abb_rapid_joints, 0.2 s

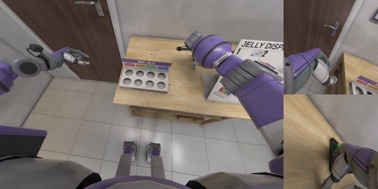R joints 85 25 -68 48 18 -77 53, 641 -347 18, -24 -40 -89, 85 -52 0, 68, tips 15 -12 123, 15 97 126, 6 43 74, -10 40 66. L joints 24 84 -23 110 80 -13 64, 496 308 142, 27 -74 -61, -91 -40 8, 22, tips 15 -21 124, 15 -73 125, 7 -43 74, -10 -41 66. Torso joints 443. Base. Head 3 65. Camera 142 4 504, 43 3 -90, 6 -100 0
T_ROB_R: MoveAbsJ [84.6,24.9,-67.9,47.9,18.0,-77.1,53.2], vmax, fine, tool0;
T_ROB_R: g_MoveTo 67.8;
T_ROB_R: Set_thumb [14.7,-12.4,122.6];
T_ROB_R: Set_index [14.9,97.3,125.5];
T_ROB_R: Set_middle [6.4,43.3,74.3];
T_ROB_R: Set_ring [-10.0,39.9,66.0];
T_ROB_L: MoveAbsJ [24.3,84.2,-23.4,110.2,79.6,-12.8,64.4], vmax, fine, tool0;
T_ROB_L: g_MoveTo 22.4;
T_ROB_L: Set_thumb [15.5,-20.9,124.3];
T_ROB_L: Set_index [14.7,-73.4,125.1];
T_ROB_L: Set_middle [6.5,-43.3,73.8];
T_ROB_L: Set_ring [-10.0,-40.6,65.5];
Set_torso [442.6];
Set_base [0.0,0.0,0.0];
Set_head [3.5,64.6];

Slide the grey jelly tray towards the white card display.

T_ROB_R: MoveAbsJ [83.7,23.6,-67.4,51.9,17.5,-79.5,55.3], vmax, fine, tool0;
T_ROB_R: g_MoveTo 67.0;
T_ROB_R: Set_thumb [14.6,-12.3,122.6];
T_ROB_R: Set_index [16.4,95.6,126.0];
T_ROB_R: Set_middle [6.4,43.3,74.4];
T_ROB_R: Set_ring [-10.0,39.8,66.0];
T_ROB_L: MoveAbsJ [24.3,84.2,-23.4,110.1,79.8,-12.8,64.2], vmax, fine, tool0;
T_ROB_L: g_MoveTo 22.5;
T_ROB_L: Set_thumb [15.3,-21.3,124.3];
T_ROB_L: Set_index [14.6,-73.5,125.1];
T_ROB_L: Set_middle [6.5,-44.0,73.8];
T_ROB_L: Set_ring [-10.0,-40.6,65.6];
